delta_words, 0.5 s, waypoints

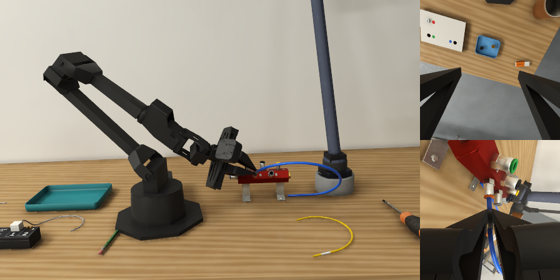R 85 343 949, 83 50 25, 35 -81 47, 5. L 810 116 790, -5 100 -3, 99 5 14, 66. Camera 437, -2 26 96, 100 6 0

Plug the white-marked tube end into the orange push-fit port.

R left 1 away 1 tipnear 1 close 5 L right 0 tipaway 0
